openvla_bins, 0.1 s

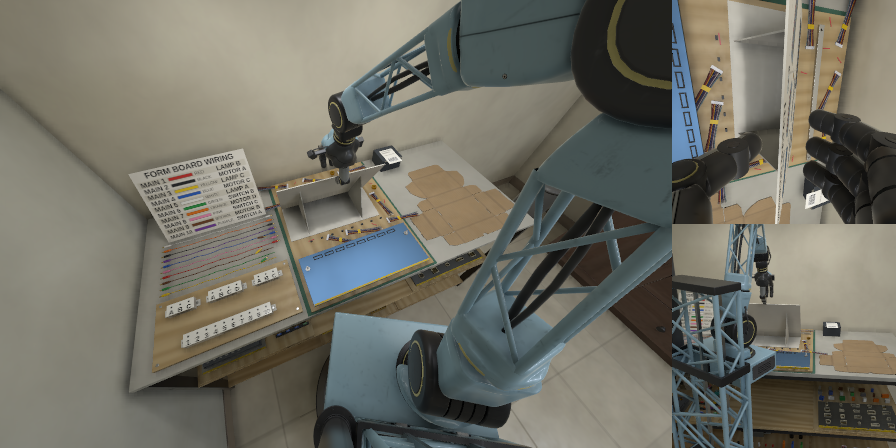R -2 -186 771, -13 26 96, -33 -92 21, 45, tips 0 -35 176, 30 33 178, 0 33 178, -30 33 178. Base. Head 7 54. Camera 828, 0 -59 -81

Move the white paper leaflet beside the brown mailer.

127 130 134 128 128 128 65 128 130 128 128 126 128 128 126 128 128 126 128 128 128 128 128 128
